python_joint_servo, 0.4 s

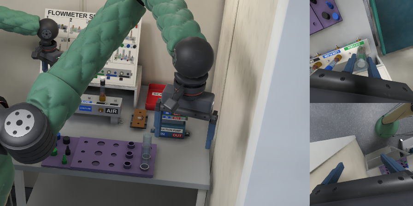R joints 121 14 53 130 50 91 26, 80 -649 565, 0 0 -100, 0 100 0, 110. L joints 100 30 -109 99 96 -75 -135, 785 51 192, 0 0 -100, 37 93 0, 33. Torso joints 764. Base. Camera -871 -811 1272, 82 20 -54, 28 -96 7
right.servo_j([2.110, 0.245, 0.923, 2.263, 0.865, 1.581, 0.456])
right.gripper.move(0.110)
left.servo_j([1.738, 0.523, -1.900, 1.730, 1.671, -1.306, -2.348])
left.gripper.move(0.033)
torso.move(0.764)
base.move(0.000, 0.000, 0.000)

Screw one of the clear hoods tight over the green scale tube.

left.servo_j([1.753, 0.522, -1.920, 1.735, 1.675, -1.283, -1.725])
left.gripper.move(0.044)
